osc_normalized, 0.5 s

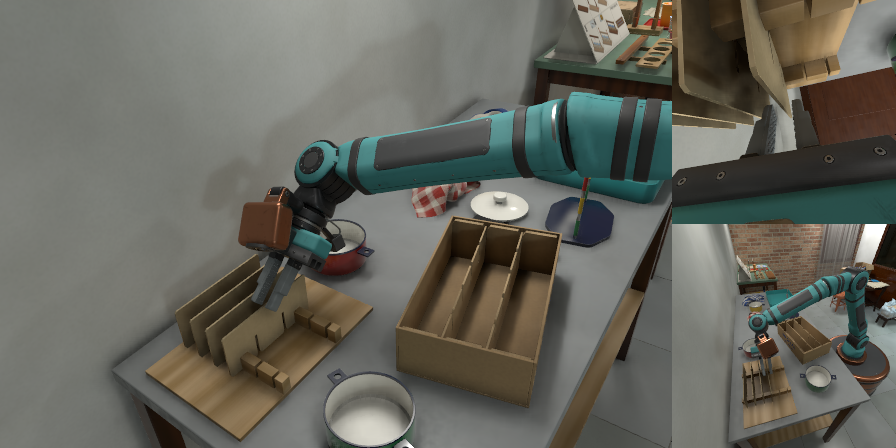R 894 217 95, 9 76 -64, -99 11 0, 20. Camera 425 699 650, 47 -70 -54, -85 -52 -7

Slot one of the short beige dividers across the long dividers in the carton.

[0.006, 0.019, -0.052, 0.000, 0.000, 0.000, 0.63]
